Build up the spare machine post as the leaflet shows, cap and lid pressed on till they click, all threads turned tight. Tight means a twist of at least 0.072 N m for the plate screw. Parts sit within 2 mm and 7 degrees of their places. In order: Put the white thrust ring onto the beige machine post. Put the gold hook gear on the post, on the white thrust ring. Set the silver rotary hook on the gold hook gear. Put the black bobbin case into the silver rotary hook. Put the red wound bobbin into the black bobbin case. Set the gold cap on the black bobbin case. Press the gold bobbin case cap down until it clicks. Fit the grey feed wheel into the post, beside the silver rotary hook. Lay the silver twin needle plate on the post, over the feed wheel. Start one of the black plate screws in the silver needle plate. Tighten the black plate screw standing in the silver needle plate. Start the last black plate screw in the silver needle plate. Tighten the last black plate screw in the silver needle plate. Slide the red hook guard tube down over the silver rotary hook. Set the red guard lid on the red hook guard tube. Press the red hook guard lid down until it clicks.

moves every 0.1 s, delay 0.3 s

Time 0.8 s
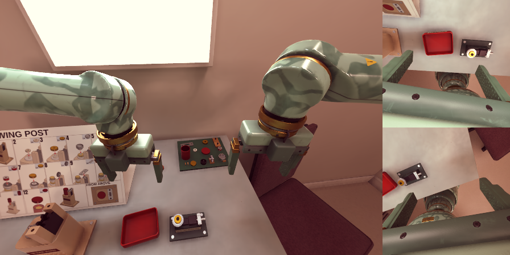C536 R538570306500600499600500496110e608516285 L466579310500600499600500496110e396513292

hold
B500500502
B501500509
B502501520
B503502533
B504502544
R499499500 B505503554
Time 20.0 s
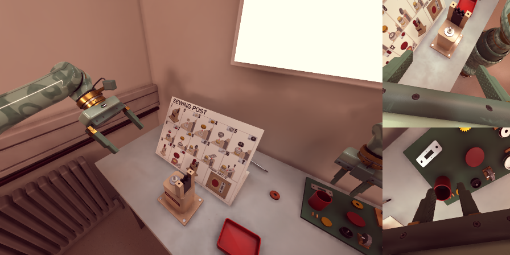C536 R624607318499600500553501415038e636538248 L454571340562575478466500406110e384545290

R537524498500494499500
R523529499
R512529499
R503518500
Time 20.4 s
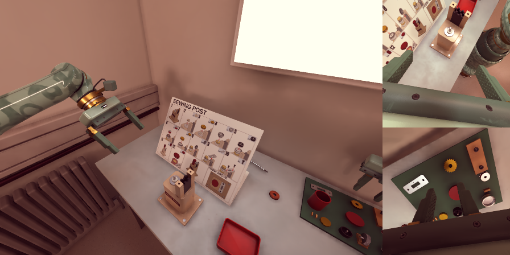C536 R646615317499600500564501423038e636540248 L454572340562575478466500406110e385545290

R500506500
R500500500
hold
R500501500
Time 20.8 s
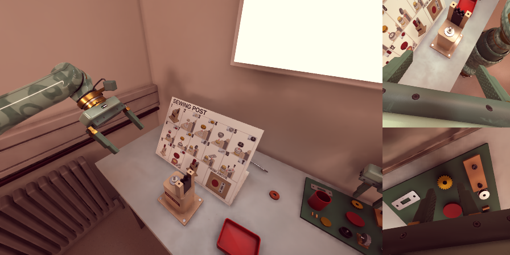C536 R649623317499600500565501424038e635542250 L454572340562575478466500406110e385545290

R500510501500499500500
R499519501
R499521501501500501500
R500516500
R500508500
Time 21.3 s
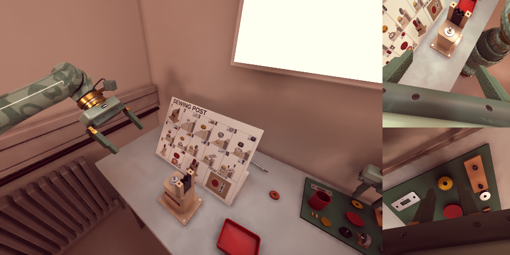C536 R649625317499600500565501424038e635542251 L454572340562575478466500406110e385545290

R500502500
R500500500
R500500499500500500462
hold
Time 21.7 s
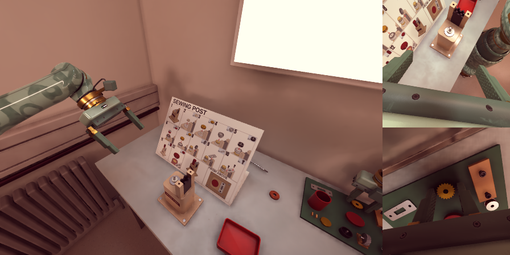C536 R649632318498600501565502424038e634545254 L454572340562575478466500406110e385545290

hold
R500499500
hold
hold
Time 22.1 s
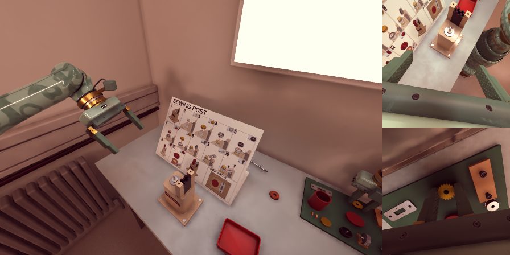C536 R649632318498600501565502424027e634545254 L454572340562575478466500406110e385545290

hold
R500483500
R498467500
R491455500
R482453500500501500500
R469461501499505500500
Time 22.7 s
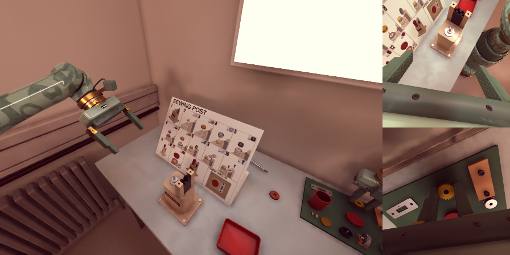C536 R649625318499600501565502424027e635543251 L454572340562575478466500406110e384545290

R458472502499509500500
R450482503500510500500
R446487503500510500500
R444489502500510501500
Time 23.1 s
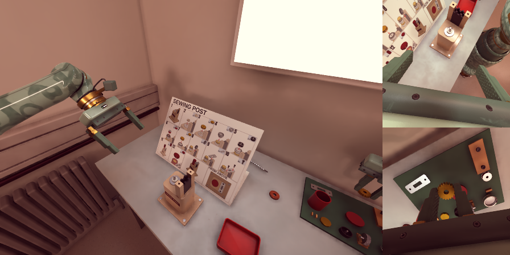C536 R638610318499600501560501420027e636540246 L454572340562575478466500406110e385545290

R444489502500509501500
R444489502500509501500
R443490502500510501500
R444490502500510501500e490490526
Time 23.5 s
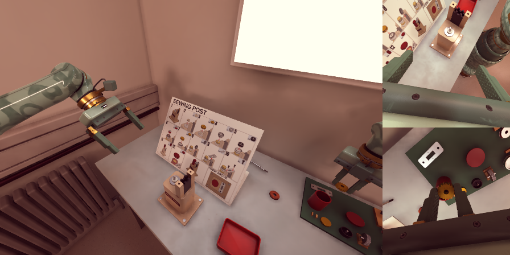C536 R615604319500600501548501412027e635538249 L454572340562575478466500406110e385545290

R444489502500509501500
R444489503500509501500
R444489503500509501500
R444489502500510500500
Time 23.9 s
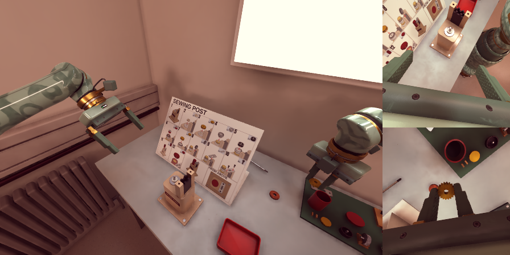C536 R592600320500600501536501407027e632534259 L454571340562575478466500406110e385545290

R444489502500510500500
R444489502500509501500
R444489502500509501500
R444490502500509501500
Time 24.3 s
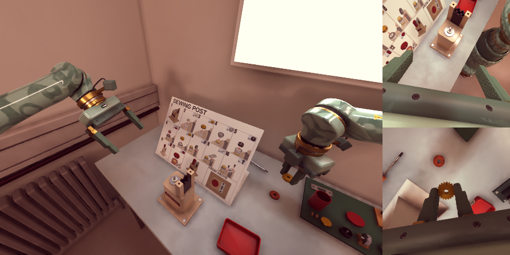C536 R569596321501600500522500403027e623531273 L454571340562575478466500406110e385545290

R445489502500510501500
R445489503500510501500e461493530
R444489503500509501500e458492528
R444489502500509501500
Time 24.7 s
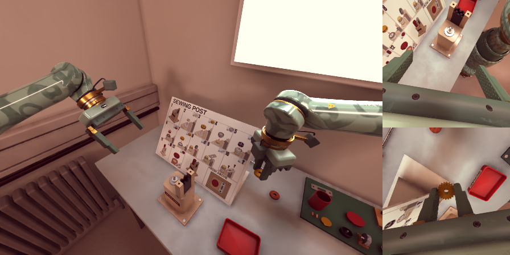C536 R546591322500600500509500400027e610529287 L454571340562575478466500406110e385545290

R445489502500510501500
R446490502501511500500
R445492502501511500500
R444494502500509501500
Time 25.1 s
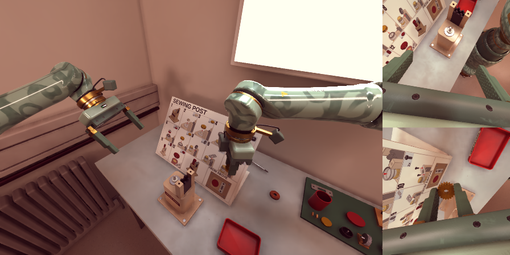C536 R524587323500600499495499400027e592526298 L454571340562575478466500406110e385545290

R445496502500508501500
R448500503500508501500
R453504503501508501500
R467514502501506500500
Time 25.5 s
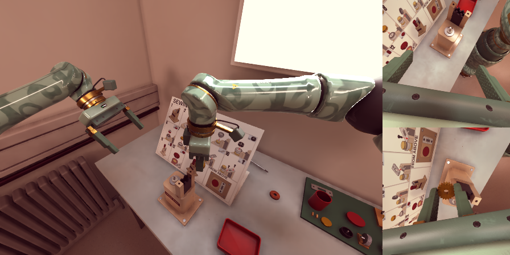C536 R501585324501600499481499402027e570525305 L454571340562575478466500406110e385545290

R483523501
R494528501
R499526500
R501516500
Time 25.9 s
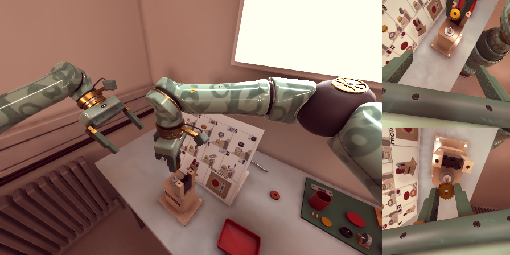C536 R486590324501600499473499404027e556529306 L454571340562575478466500406110e385545290

hold
R501500499
hold
R500500500
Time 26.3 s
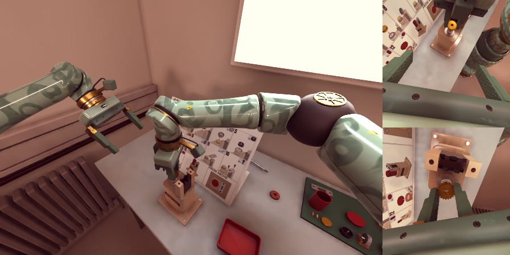C536 R486597325500600499473499404027e555533306 L454571340562575478466500406110e385545290

R500502500
R500505500
R500509499
R500511499
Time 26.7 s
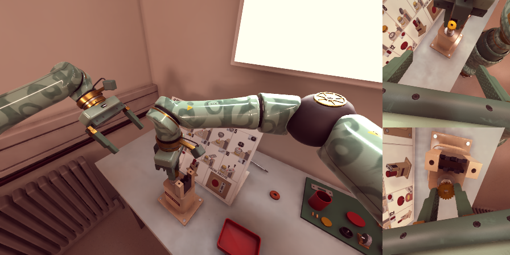C536 R486597325500600499473499404027e556533307 L454571340562575478466500406110e385545290

R500511499
R500508499
R500504499
hold
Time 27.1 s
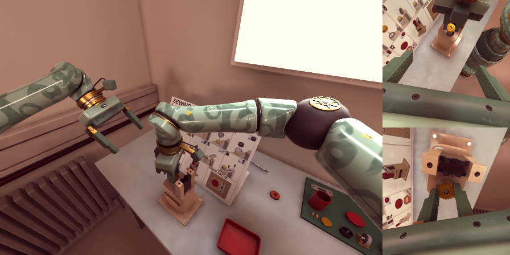C536 R486602325501600499473499404027e555536307 L454571340562575478466500406110e385545290

hold
hold
R500500499500500500510
R500500499500500500509
hold
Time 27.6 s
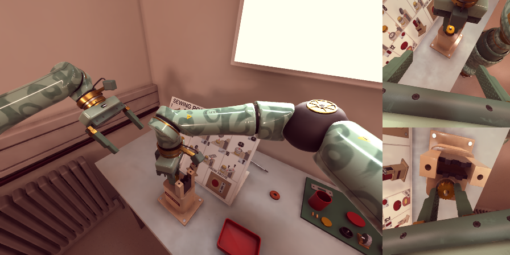C536 R486603325500600499473499404027e555537307 L454571340562575478466500406110e385545290

hold
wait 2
R501483500
R502466499
R507456497
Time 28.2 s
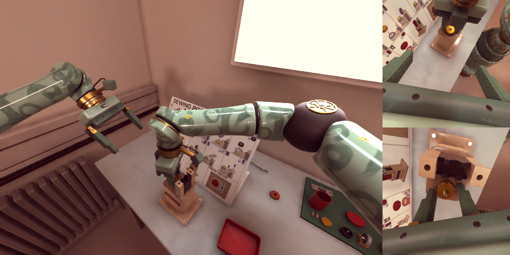C536 R486603325500600499473499404036e555537307 L454571340562575478466500406110e385545290

R516458495500500500507
R532472492e535486497
R546489488
R554500485
